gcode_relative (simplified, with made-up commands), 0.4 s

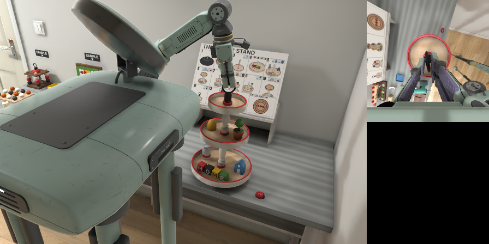R 547 -157 426, 8 -19 -98, -97 -25 -3, 13. Base. Camera -427 -422 816, 79 36 -49, 42 -91 1

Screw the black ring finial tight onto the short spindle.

G91 G1 X-0.4 Y-0.6 Z0.3 A5.2 B-5.0 C-36.1 S13.0
